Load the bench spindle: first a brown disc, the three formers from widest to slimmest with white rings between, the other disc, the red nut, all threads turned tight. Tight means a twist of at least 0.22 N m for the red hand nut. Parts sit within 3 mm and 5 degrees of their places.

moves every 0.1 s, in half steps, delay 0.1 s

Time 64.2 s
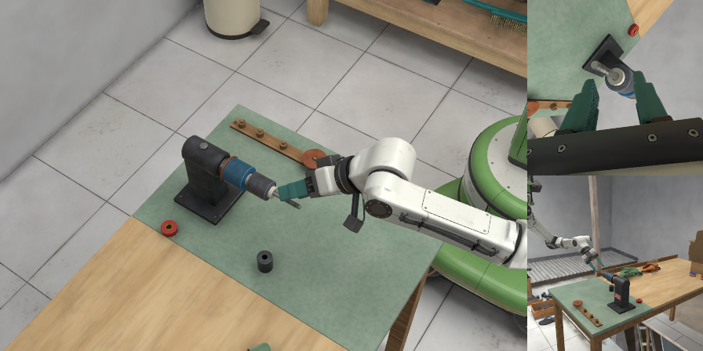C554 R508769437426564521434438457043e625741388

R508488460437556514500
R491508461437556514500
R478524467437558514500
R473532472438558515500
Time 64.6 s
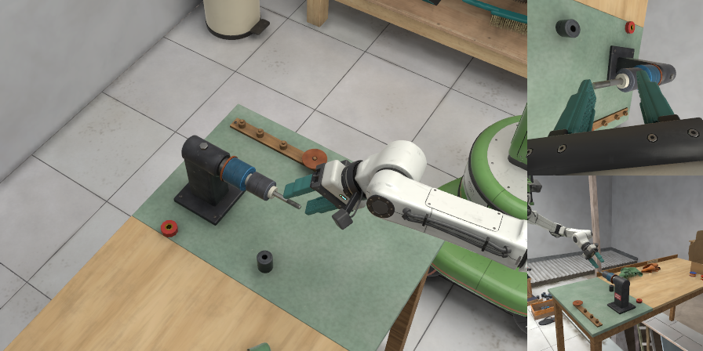C554 R510766430428567520436426518051e622719375

R473536477438558515500
R472538481438558515500
R470540482438558515500
R472544483440558515500
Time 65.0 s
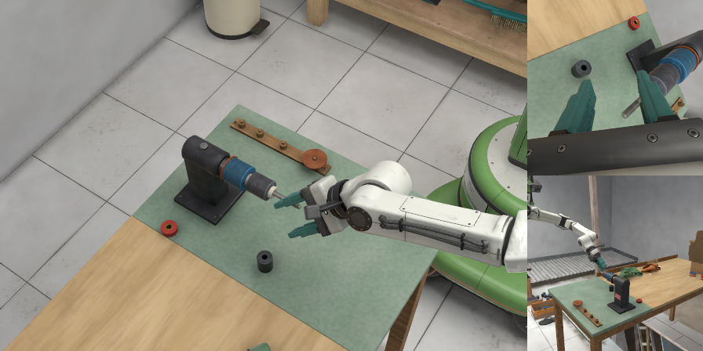C554 R504774425430568520464442572051e610702372

R475548486439558513500
R478548489443554512500
R483546492449548512500
R490538494462538511500
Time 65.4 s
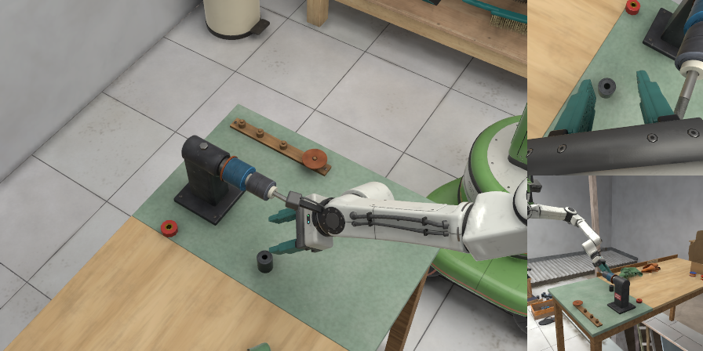C554 R498784422431569519505479598051e594692375

R495530497473526508500
R498516499486514502500
hold
hold
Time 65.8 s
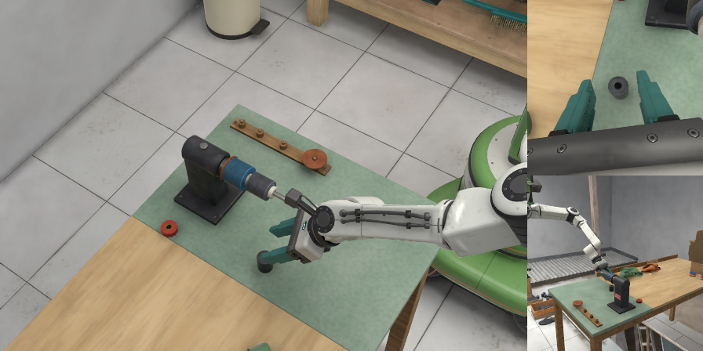C554 R497790421431570519526500596051e589692377

hold
hold
hold
R493518504500500500495
R485538506
